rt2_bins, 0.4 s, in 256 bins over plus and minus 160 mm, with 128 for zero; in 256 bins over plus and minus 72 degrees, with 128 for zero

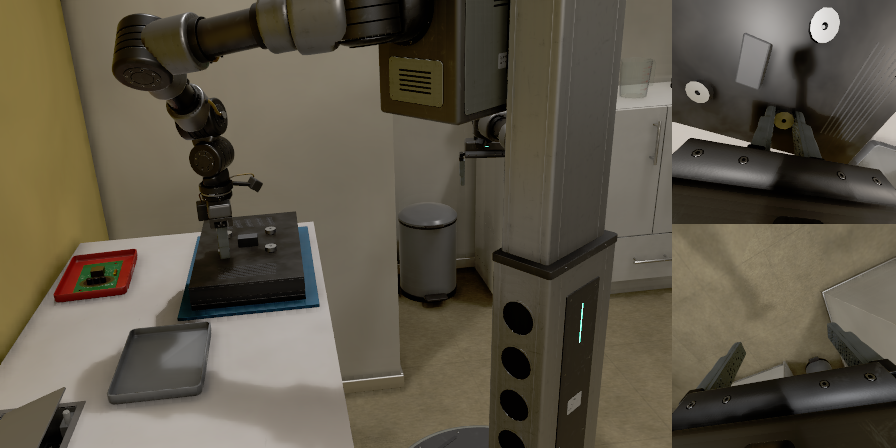R 425 -503 25, 0 0 -100, 74 68 0, 110. L 471 327 75, 0 0 -100, -88 47 0, 24. Base. Camera -702 972 645, 72 -59 -37, -65 -76 -6

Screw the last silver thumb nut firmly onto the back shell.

0 128 128 128 128 128 128 0 128 128 128 127 128 194 174 128 128 128
